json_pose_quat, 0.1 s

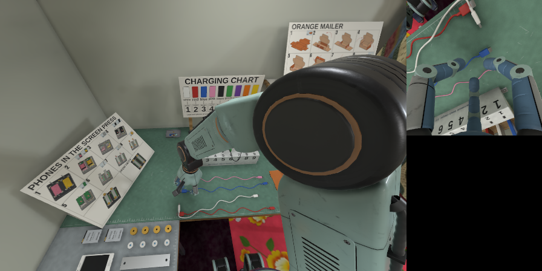R 345 230 100, 2 11 -99, 90 44 6, 32, tips 0 -24 147, 21 12 147, -20 12 147. Base. Camera 55 200 695, 70 -8 -71, -12 -99 0
{"arm": {"position": [0.345, 0.230, 0.100], "rotation": [0.023, -0.526, -0.848, -0.052], "gripper": 0.032, "thumb": [0.000, -0.024, 0.147], "index": [0.021, 0.012, 0.147], "middle": [-0.020, 0.012, 0.147]}, "base": [0.000, 0.000, 0.000]}

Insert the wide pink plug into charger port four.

{"arm": {"position": [0.394, 0.237, 0.097], "rotation": [0.024, -0.527, -0.848, -0.048], "gripper": 0.033, "middle": [-0.021, 0.012, 0.147]}}
